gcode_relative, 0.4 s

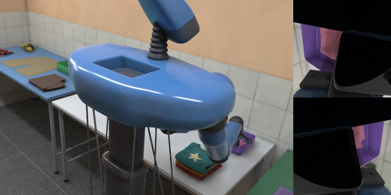R 720 -72 32, 46 7 -88, 88 2 47, 3. L 720 22 33, 46 -6 -89, -89 -1 -46, 2. Base. Camera -727 -644 953, 68 62 -40, 69 -72 5

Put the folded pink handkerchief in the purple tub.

T1 G91 G1 X-0.8 Y0.1 Z-0.7 A0.0 B0.6 C0.0 S1.8
T2 G91 G1 X-0.4 Y-0.1 Z-0.8 A0.0 B0.3 C0.0 S1.8
